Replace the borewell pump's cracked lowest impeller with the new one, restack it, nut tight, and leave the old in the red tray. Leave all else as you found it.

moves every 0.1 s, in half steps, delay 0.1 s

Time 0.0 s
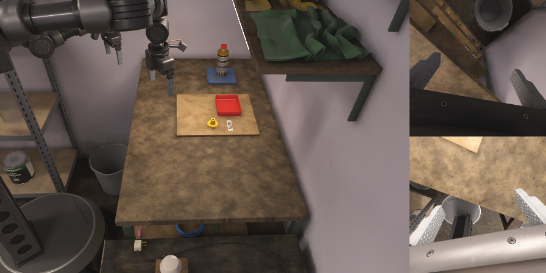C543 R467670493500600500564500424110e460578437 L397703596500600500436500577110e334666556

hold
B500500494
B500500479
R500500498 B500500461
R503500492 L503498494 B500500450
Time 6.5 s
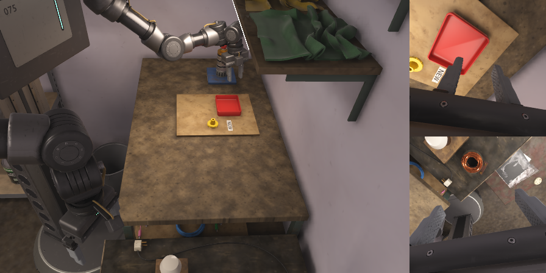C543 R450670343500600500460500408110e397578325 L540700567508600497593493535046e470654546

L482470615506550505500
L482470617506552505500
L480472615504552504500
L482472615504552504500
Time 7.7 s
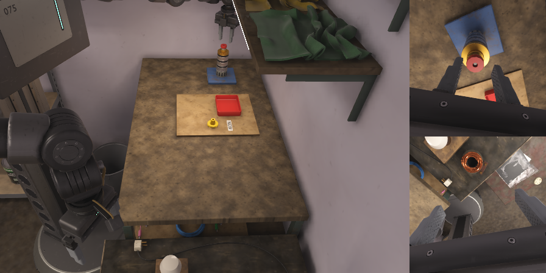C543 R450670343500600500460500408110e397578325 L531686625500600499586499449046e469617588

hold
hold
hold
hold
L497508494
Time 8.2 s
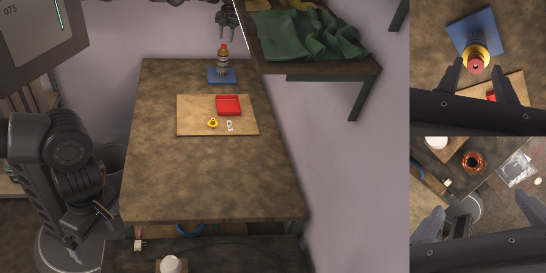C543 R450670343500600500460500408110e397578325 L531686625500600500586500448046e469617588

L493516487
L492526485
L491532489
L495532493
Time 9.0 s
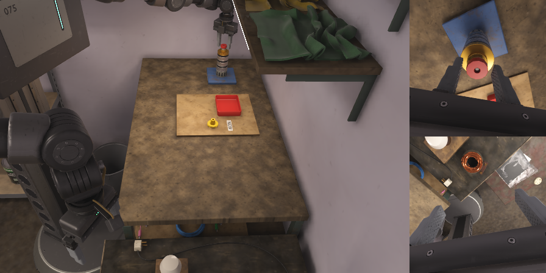C543 R450670343500600500460500408110e397578325 L529695622500600500586500448046e468622587

hold
hold
L500498500500500500460
L500498500500500500460
L500500500500500500460
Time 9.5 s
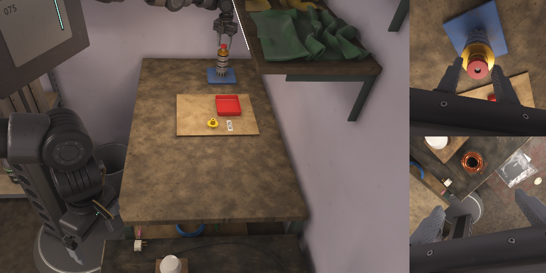C543 R450670343500600500460500408110e397578325 L529695622500600500586500448046e468622587

L500500498500498500461
hold
L500500498500500500500
L500500498500486500500
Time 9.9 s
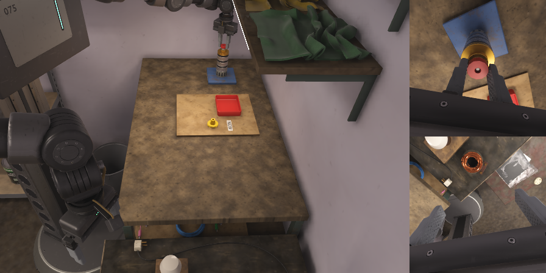C543 R450670343500600500460500408110e397578325 L529695622500600500586500449031e468622587

L500500500500458500500e496514496
L500500500500426500500
L500500500500400500500
L500500500500386500500
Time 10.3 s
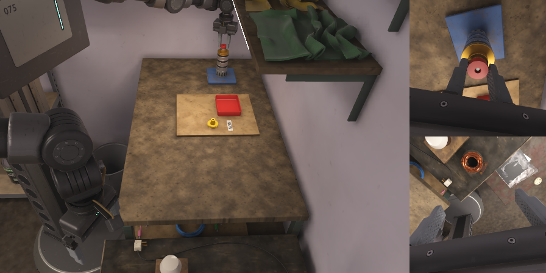C543 R450670343500600500460500408110e397578325 L529695622500600500598500482031e467626586

L500500500500382500500e494542481
L500500500500380500500
L500500500500380500500
L500500498500380500500
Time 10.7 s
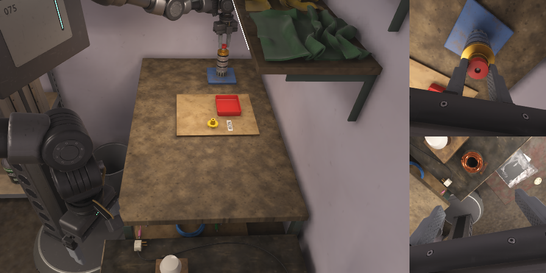C543 R450670343500600500460500408110e397578325 L529695622500600500579500561031e466634581

L498500498500380500500
L498500498500380500500
L498500498500378500500
L498500498500380500500
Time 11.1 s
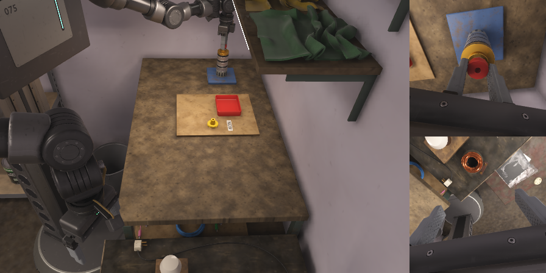C543 R450670343500600500460500408110e397578325 L529695622500600500507500600031e466639577

L498500498500380500500
L498500498500380500500
L498500498500382500500
L498500498500382500500
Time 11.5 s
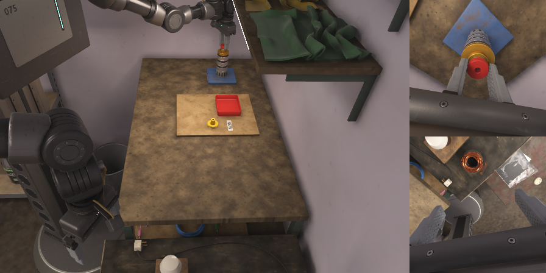C543 R450670343500600500460500408110e397578325 L529695622500600500438500578031e467640575

L498500498500382500500
L498500498500380500500
L498500498500380500500
L498500498500380500500
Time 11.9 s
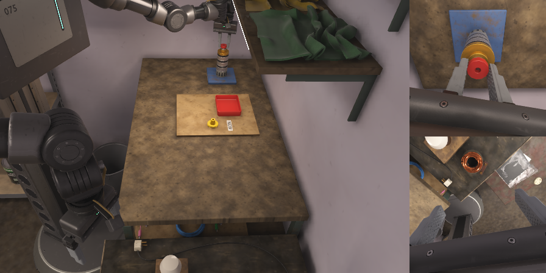C543 R450670343500600500460500408110e397578325 L529695622500600500400500496031e471636573

L500500498500380500500
L500500498500380500500
L500500498500380500500
L500500498500390500500
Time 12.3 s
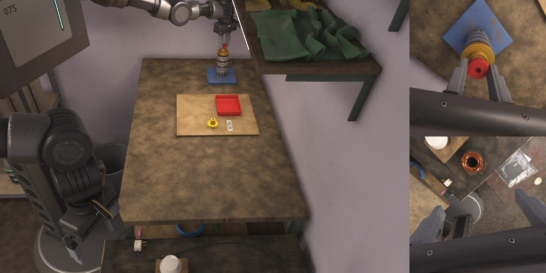C543 R450670343500600500460500408110e397578325 L529694622500600500438500422031e477627572

L500500498500408500500
L500500498500438500500
L500500498500470500500
hold
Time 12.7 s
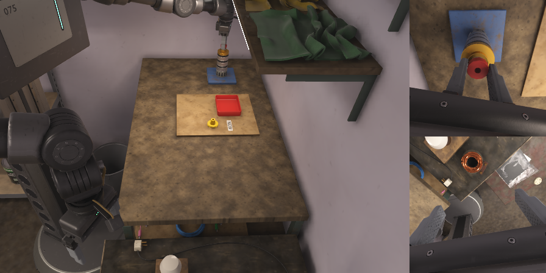C543 R450670343500600500460500408110e397578325 L529694622500600500487500401031e479623573

hold
L500500498500500500510
hold
hold
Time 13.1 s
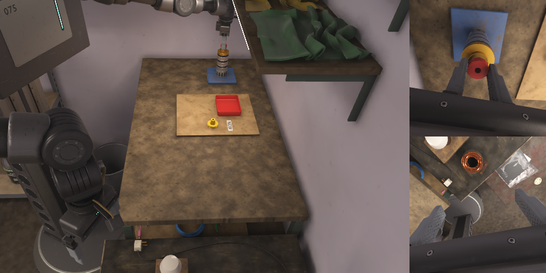C543 R450670343500600500460500408110e397578325 L529695622500600500491500400040e479622572

hold
L498500502500506500500
L498500502500530500500
L500500502500558500500e490524497
